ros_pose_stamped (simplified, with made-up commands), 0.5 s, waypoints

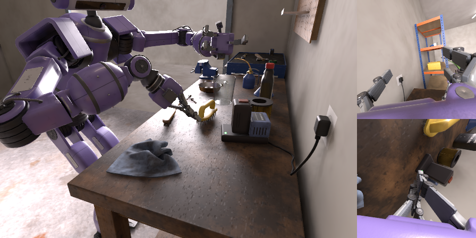R 588 -124 123, 58 42 -70, 50 49 71, 0. L 652 41 369, 29 -91 28, -96 -29 5, 128. Camera 808 -778 424, -35 84 -42, 92 38 -2
right_pose: {position: {x: 0.5883, y: -0.1242, z: 0.1233}, orientation: {x: 0.376, y: 0.842, z: 0.334, w: 0.195}}
right_gripper: {position: 0.0000}
left_pose: {position: {x: 0.6522, y: 0.0405, z: 0.3688}, orientation: {x: 0.493, y: -0.341, z: 0.634, w: 0.489}}
left_gripper: {position: 0.1280}

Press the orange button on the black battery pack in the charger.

right_pose: {position: {x: 0.6474, y: -0.0668, z: 0.0914}, orientation: {x: 0.437, y: 0.781, z: 0.385, w: 0.226}}
right_gripper: {position: 0.0005}
left_pose: {position: {x: 0.6914, y: 0.0561, z: 0.3503}, orientation: {x: 0.617, y: -0.079, z: 0.564, w: 0.543}}
